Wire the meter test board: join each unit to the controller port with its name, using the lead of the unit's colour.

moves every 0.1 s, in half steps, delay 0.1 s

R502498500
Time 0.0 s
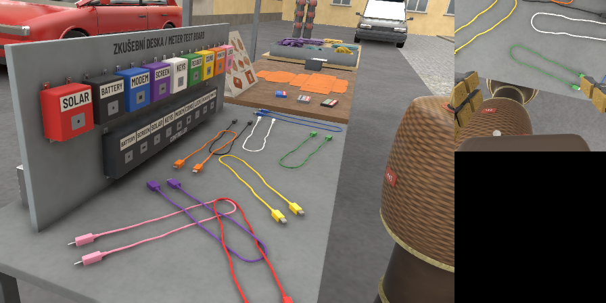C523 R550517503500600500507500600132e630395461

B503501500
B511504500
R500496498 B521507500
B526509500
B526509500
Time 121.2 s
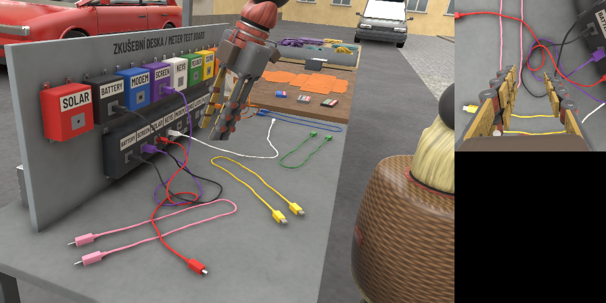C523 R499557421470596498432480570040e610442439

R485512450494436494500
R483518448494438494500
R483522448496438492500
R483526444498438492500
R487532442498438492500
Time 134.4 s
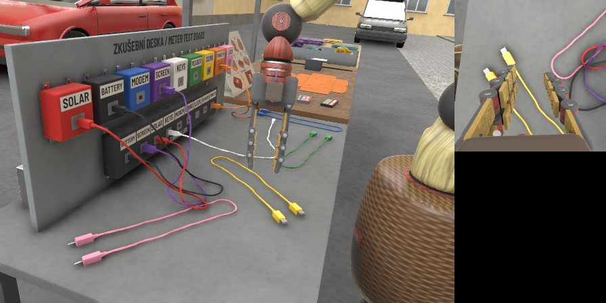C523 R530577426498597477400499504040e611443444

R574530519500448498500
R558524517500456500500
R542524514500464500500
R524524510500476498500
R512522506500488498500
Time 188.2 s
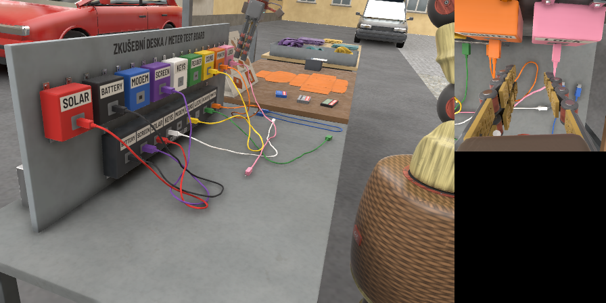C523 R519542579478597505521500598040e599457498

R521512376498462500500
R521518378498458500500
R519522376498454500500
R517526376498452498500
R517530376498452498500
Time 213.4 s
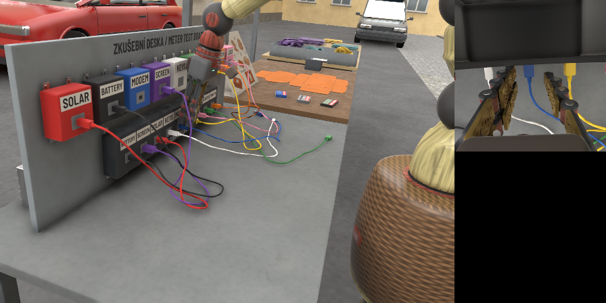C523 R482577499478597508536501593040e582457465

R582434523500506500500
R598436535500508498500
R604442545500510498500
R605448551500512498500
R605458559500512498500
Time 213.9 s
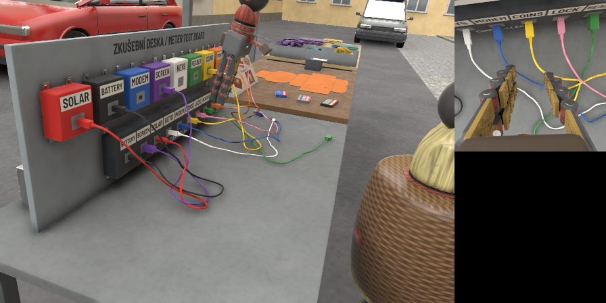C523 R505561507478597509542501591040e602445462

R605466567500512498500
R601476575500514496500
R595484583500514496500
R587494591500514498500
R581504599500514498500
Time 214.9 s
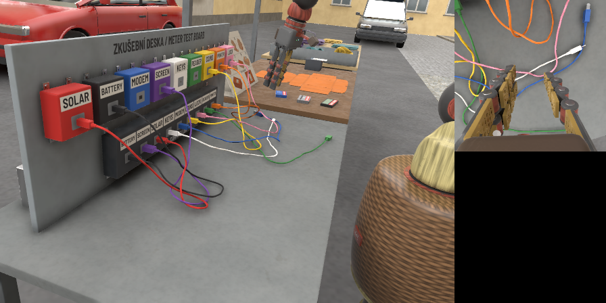C523 R547560555482597513562501578040e619442472

R511552616502510498500
R501556612502508500500
R493558608504506500500
R487560598504506500500
R483558584
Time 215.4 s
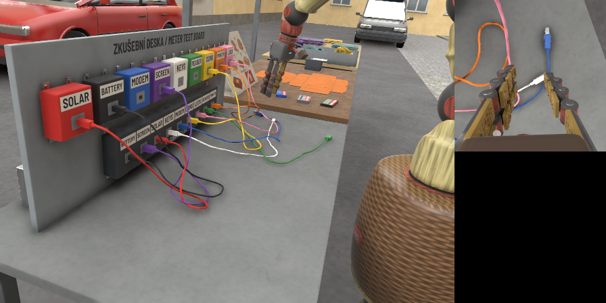C523 R548575585484598514568500573040e609454495

R485554564
R488546544502502500500
R494536524
R498524510
R500512502
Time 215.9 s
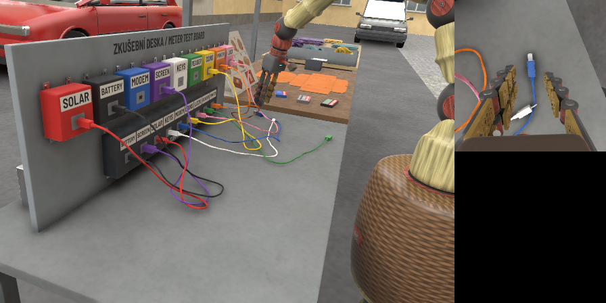C523 R544587598484598515569500572040e602467509

hold
hold
R504498500500500500478
R508504508496498496500
R514508518490496490500
R520514528486494486500
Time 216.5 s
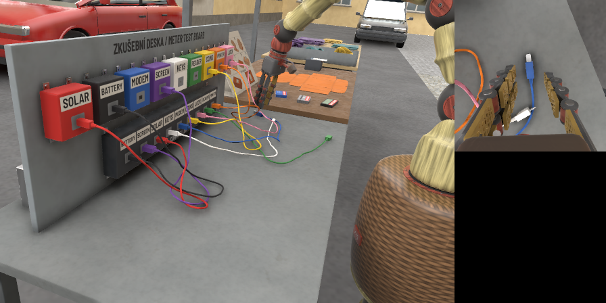C523 R545589599485598514569500572040e602469511

R520518530486494484500
R518524522490494486500
R512528512494496492500
R506522504498498496500
R502512500
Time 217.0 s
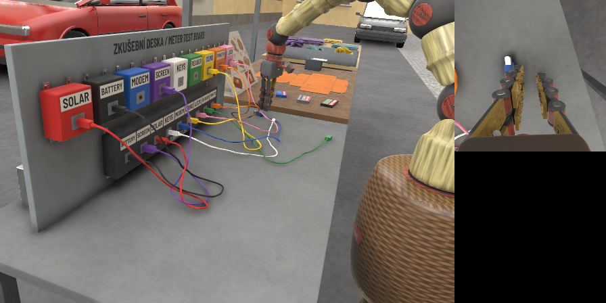C523 R549596606497600503565500576018e598480522

R496504492500500500500
R490498484
R488494482498500502500
R488492482496500504500
R492496486488500510500
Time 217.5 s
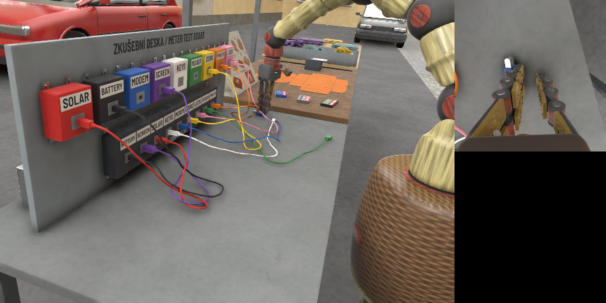C523 R547598604497600502565501576018e596481522

R494498488482500516500
R494500490480500520500
R492498488482500518500
R490498484484500514500
R486496482488500510500
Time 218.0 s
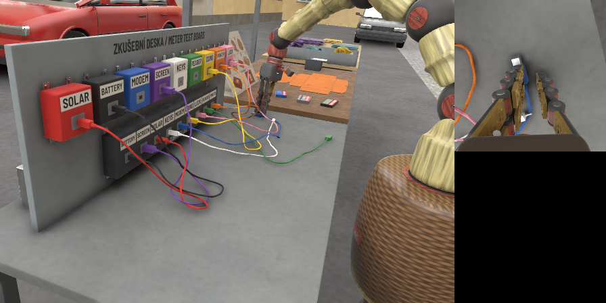C523 R545598601484598487564520575018e599484526

R488498482492500508500
R490498484494500506500
R496496490
R500496496
hold
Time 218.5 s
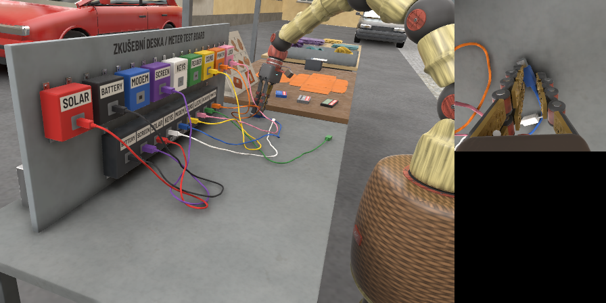C523 R541598597479596480562529573018e599485527

hold
hold
hold
R502496496
hold
hold
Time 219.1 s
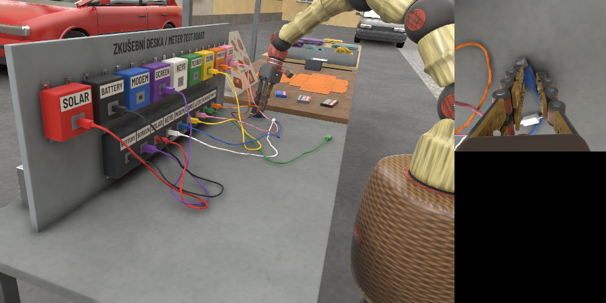C523 R541598597478596480562529573018e599485527

hold
R502496500500486500500
R504496500500472500500
R504496500500466500500
R502496498500466500500
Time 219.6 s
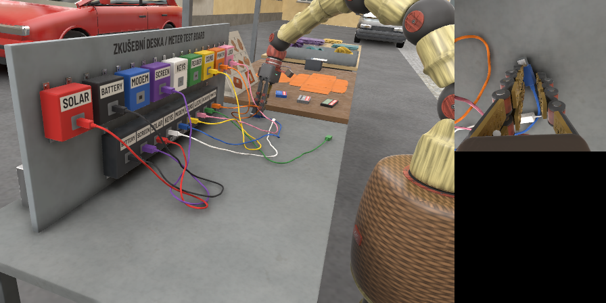C523 R542598597481596477552529580018e599487528

R502496496500466500500
R502494496500468500500
R500496492500480500500
R498496488
hold
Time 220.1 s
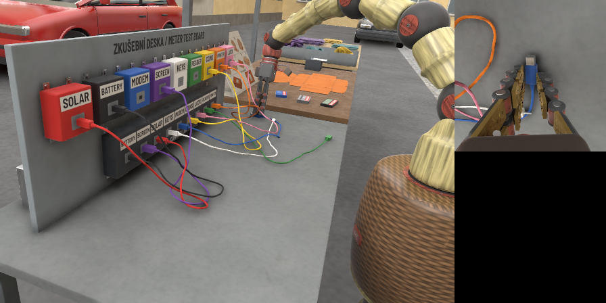C523 R541598597488596473531529591018e596491530

hold
hold
hold
R502498498508496498500
R504498496516492496500
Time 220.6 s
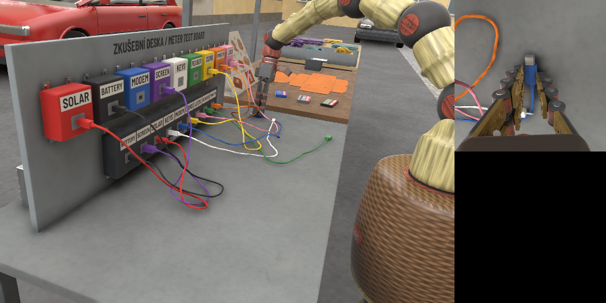C523 R541599596488596474531529591018e596490529

R502498494520494494500
R502500494522498494500
R502502492522502500500
R504498494522504506500
R508496494520504512500
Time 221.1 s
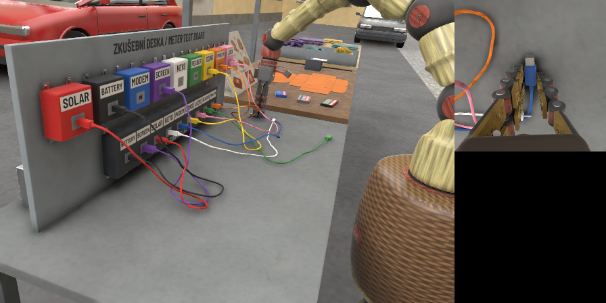C523 R541600595491599492529510595018e595482522

R508496496518504516500
R506498496516504516500
R504496496512502512500
R502496496506500506500
R502496498502500502500
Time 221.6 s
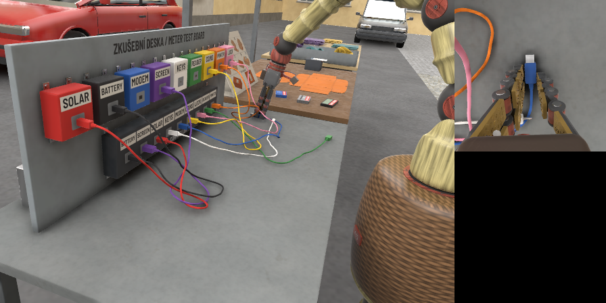C523 R543600594479598506531500595018e601474515

hold
hold
R502496498500500500494
hold
hold
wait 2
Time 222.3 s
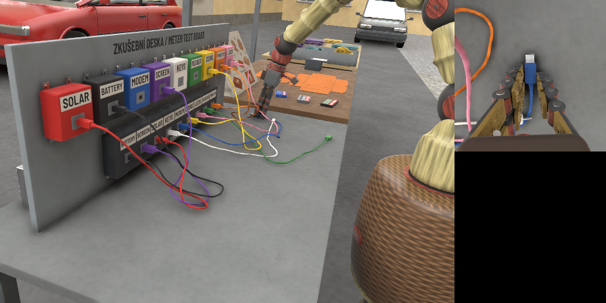C523 R543600595479597507531500595018e601473514

hold
hold
R502496498500500500496
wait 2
R512490514
R526482528
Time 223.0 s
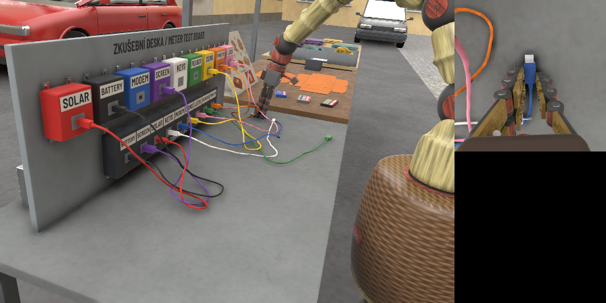C523 R543600595479598507531500595015e601473514

R548464525
R562448505
R558430467
R547422433
R529420412
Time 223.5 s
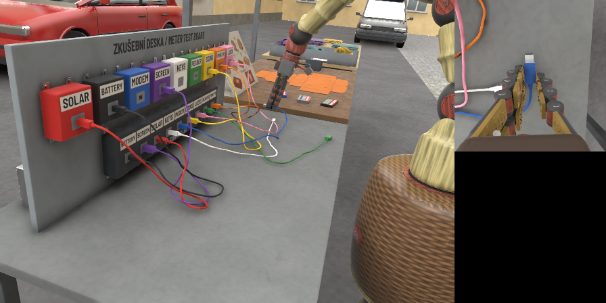C523 R556588595478597507531500595015e609466511

R515422404500500498500
R501426402
R493428402
R485432400
R479436398
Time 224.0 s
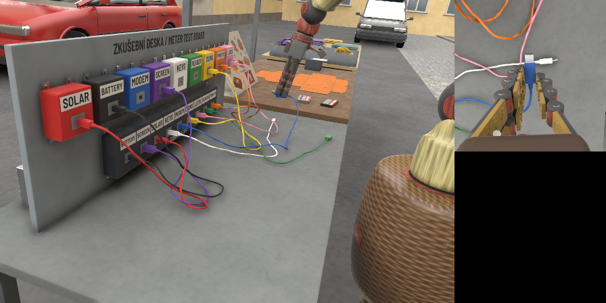C523 R557568569479597509532499595015e617449488

R471440396
R465444396
R459448396
R455450398498502500500
R449456397
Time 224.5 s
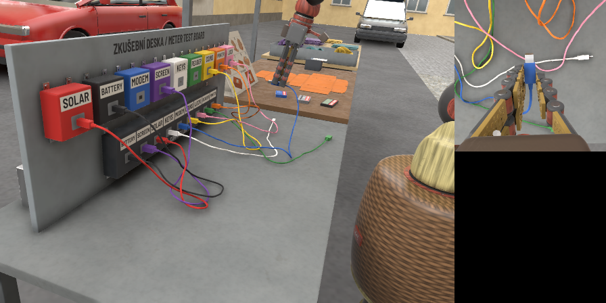C523 R548554542479597508532499595015e623440468

R447460395
R443464395
R441468397498500500500
R437474397
R433478397498500500500
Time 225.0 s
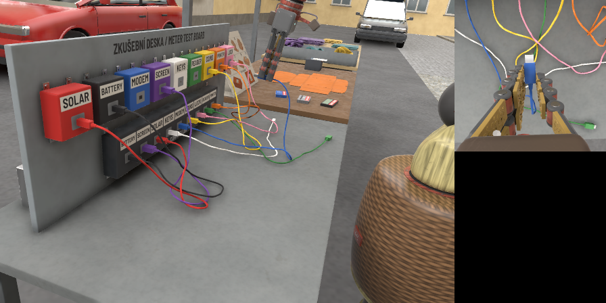C523 R533545516480598509533498594015e627437456

R433482399
R431486399498500500500
R431490399
R429494401
R429498403498500500500
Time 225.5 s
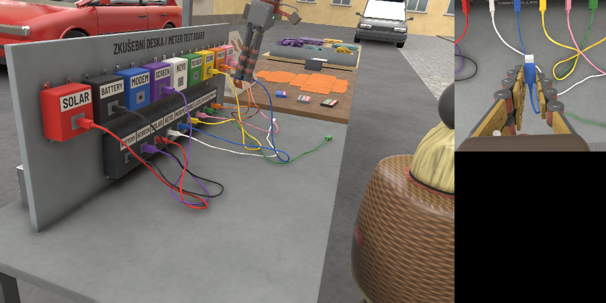C523 R515542490481598509533498594015e622437452

R427500403
R425504403
R425508405
R423512407
R423516411498502500500
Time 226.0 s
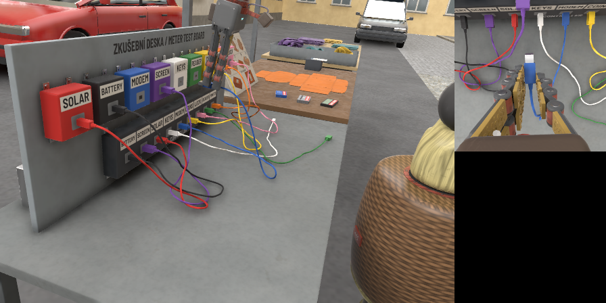C523 R495544464482598508533498594015e608440449

R421520419
R419520431
R424518457
R434512481
R452506501
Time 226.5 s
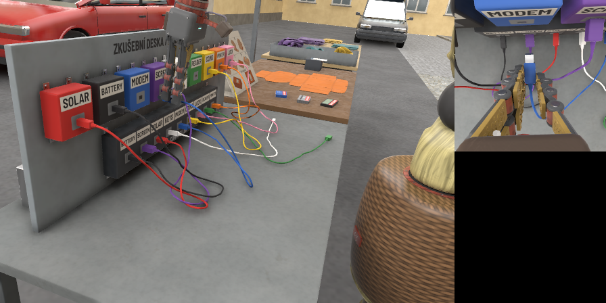C523 R474549447483598508534498594015e588448444

R470502508
R488500506
hold
hold
R502496502
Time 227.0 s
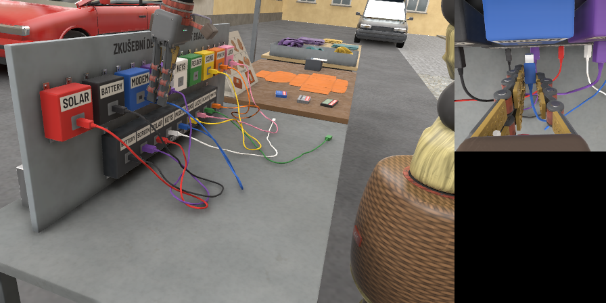C523 R468550448482598508534499594015e582452444

hold
hold
R502498504
R502496506
hold
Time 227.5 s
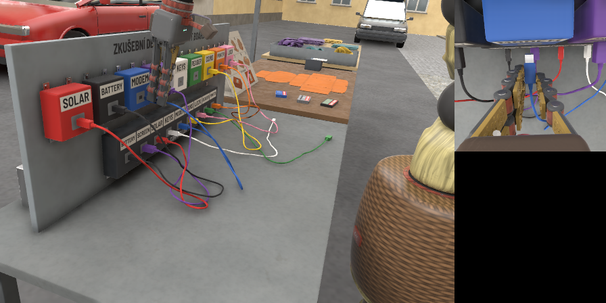C523 R468550448482598508534499594015e581452444

hold
hold
R502498502500500502490
R496498502
R492498504
R492498504500502500500
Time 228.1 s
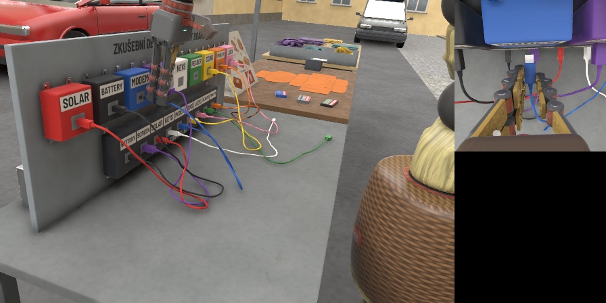C523 R467550449481598508534499594015e581452444

R494498504
R496496504
R498496504
R498496504
R496496504
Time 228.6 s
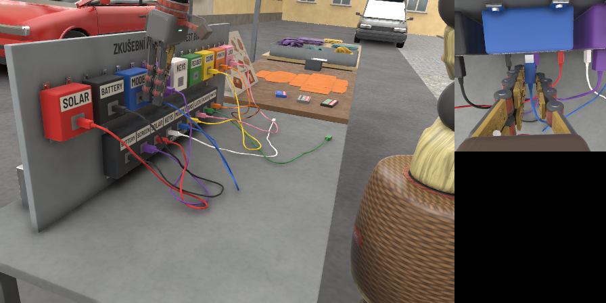C523 R465551449481598508535499594015e579453444

R496496504
R496496504
R498496504
hold
hold
R498496502
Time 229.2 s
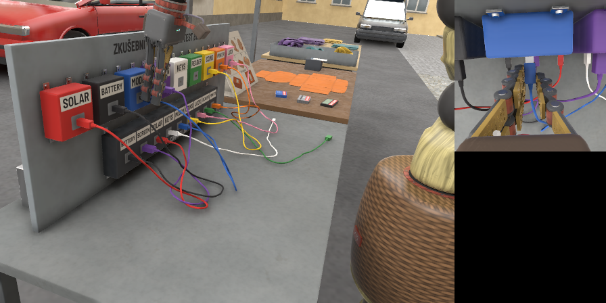C523 R464551450482598508535499594015e578454444

R494496504
R492496506
R488496506
R486496506
R486496508
R482496508
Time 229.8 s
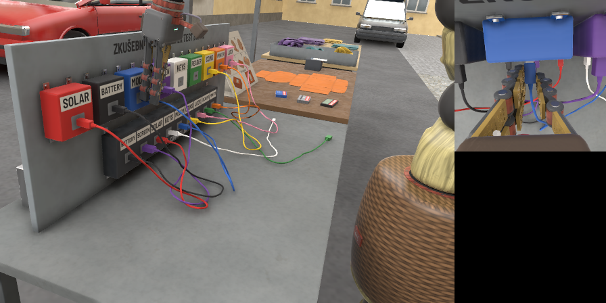C523 R463550450483598508535499594015e576455445

R480498510
R478498510
hold
hold
R488498506
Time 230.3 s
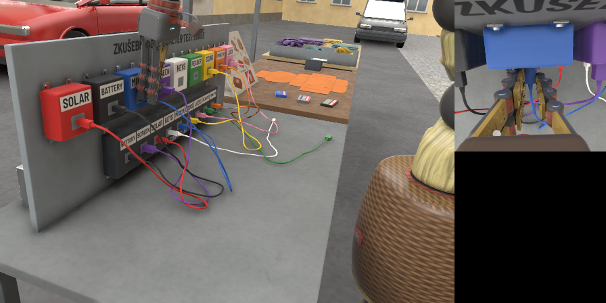C523 R462550451484598507535499594015e574457445

R494498504
R498496502
R502496502
R502496502
hold
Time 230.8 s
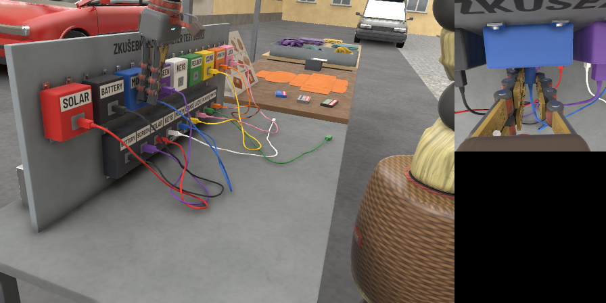C523 R462551451483598507535499594015e575456445

hold
R504494502500500500500
hold
hold
hold
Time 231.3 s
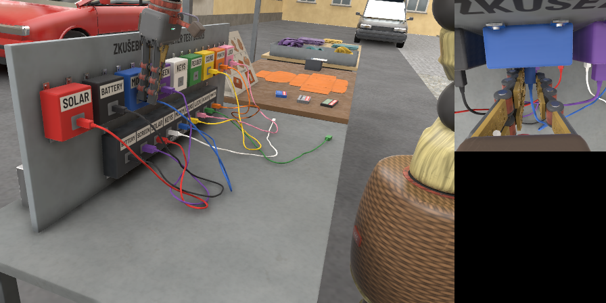C523 R462551451483598507535499594015e576455445

R504496500500500502525
hold
hold
hold
hold
hold
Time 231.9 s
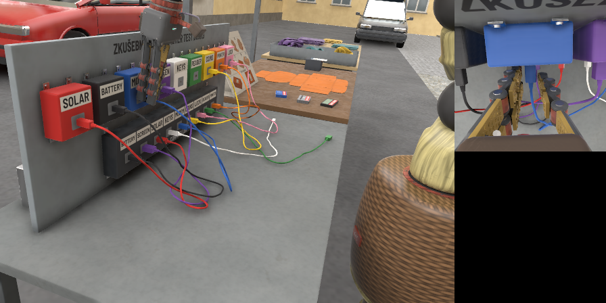C523 R462550450482598507535500594027e577455445

hold
hold
R504490502
R510472502502500502500
R520458506502502502500
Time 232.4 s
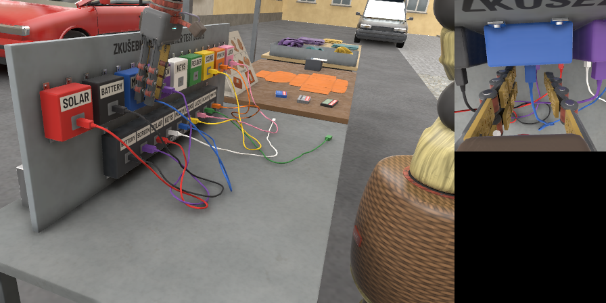C523 R462550451482598507535499594040e577455445

R544456522500506502500
R568466545500512500500
R589486567500516500500
R599506579500520500500
R601524581500524500500
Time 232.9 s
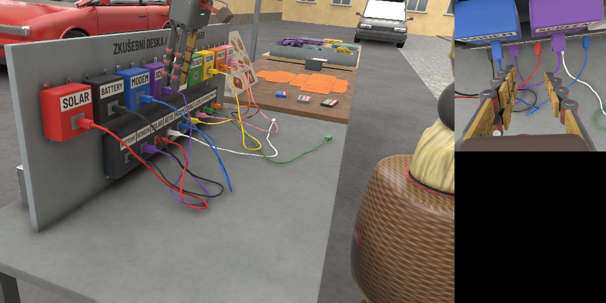C523 R478543461481598510543499590040e590447447

R601532579500528498500
R601536577500532498500
R601538577500534498500
R601540577502536498500
R601542575502538500500
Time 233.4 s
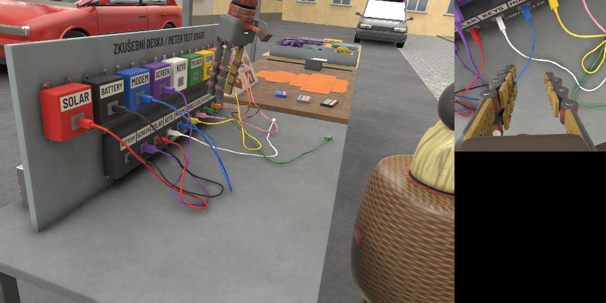C523 R505552482484598514567500575040e608441452

R601542573502540500500
R601542573502542498500
R601542573502542498500
R603542573502544498500
R605540573502546500500
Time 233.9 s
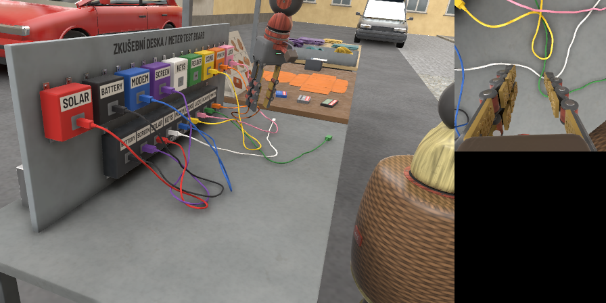C523 R532565501490598519589500545040e619440454

R603538571502546500500
R605536571502546498500
R605532573502548498500
R607532571502550498500
R607528571502550498500
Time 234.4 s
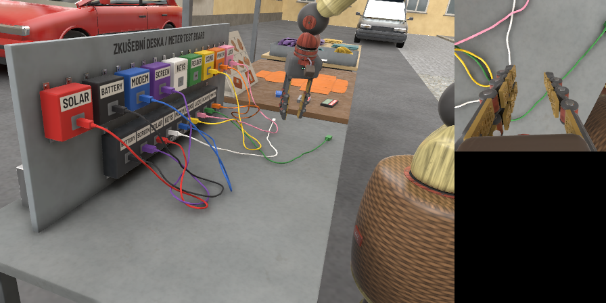C523 R560575520499598521600500503040e625441457

R607526571502550498500
R605524571504548498500
R599520565504546498500
R589518557502542498500
R571520547502534498500
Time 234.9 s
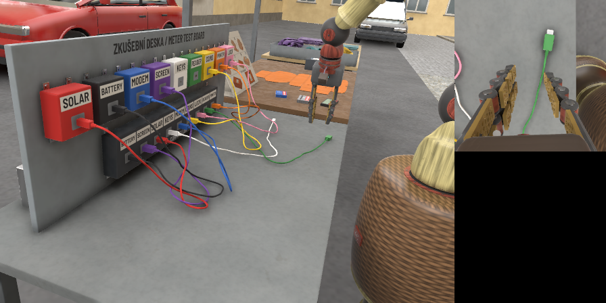C523 R588582538508598520592500460040e627443463

R554522537502526498500
R532522520502516498500
R514518508502508498500
R504508502
hold
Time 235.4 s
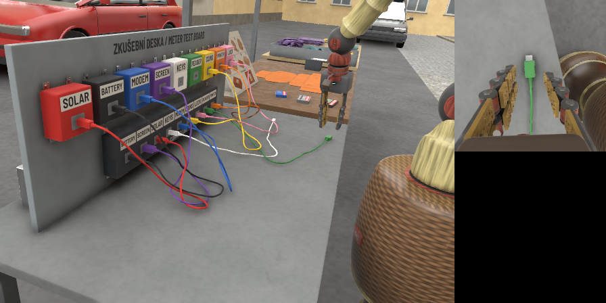C523 R598589545512598518583500445040e626445470

hold
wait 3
R502496496
hold
hold
hold
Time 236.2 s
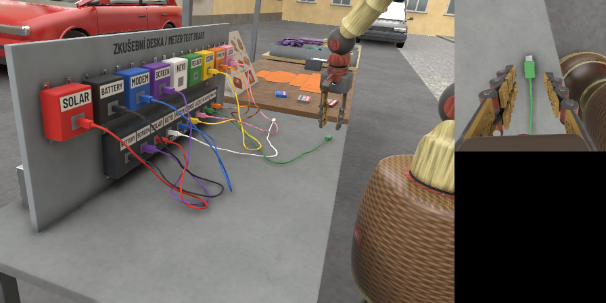C523 R598588545513597518584500445040e626446470

R500512498500500500485
R500524496
R502530496
R502528498502502500500
R502530498
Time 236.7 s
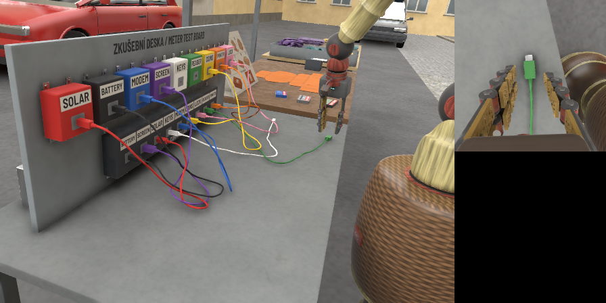C523 R597593544513598518583499445040e625447473

R500528496
R502520496
R502510498
hold
hold
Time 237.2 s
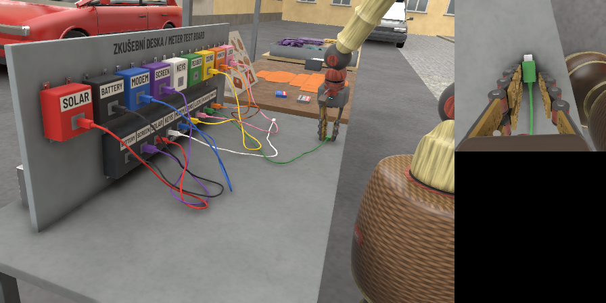C523 R597600544513597519583500444025e622450476

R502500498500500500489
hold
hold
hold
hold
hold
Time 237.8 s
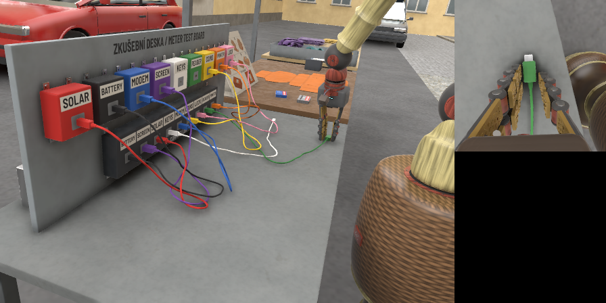C523 R597600544513597519583500444022e622450477

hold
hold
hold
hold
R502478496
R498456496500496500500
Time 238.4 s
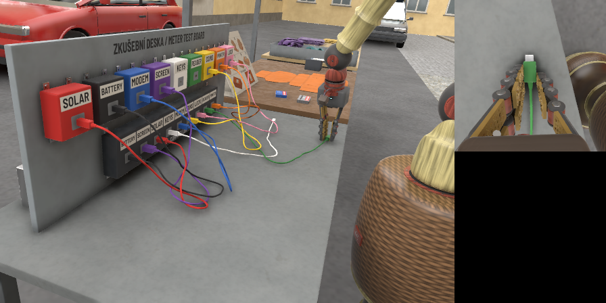C523 R598600544513597519583500444017e622450477

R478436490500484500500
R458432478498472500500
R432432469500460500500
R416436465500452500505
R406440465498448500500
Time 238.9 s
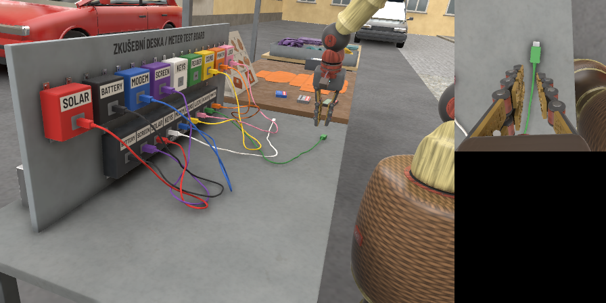C523 R586584539508597522594500465016e626444466

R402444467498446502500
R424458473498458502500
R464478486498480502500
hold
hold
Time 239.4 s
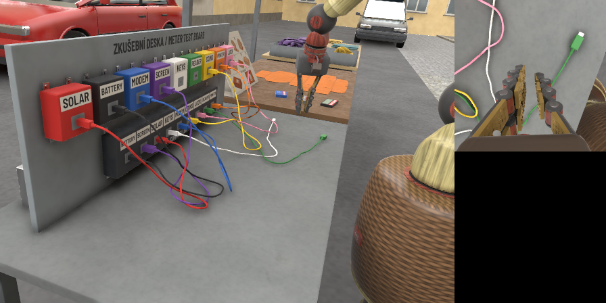C523 R569574533501597523600499498013e626441461

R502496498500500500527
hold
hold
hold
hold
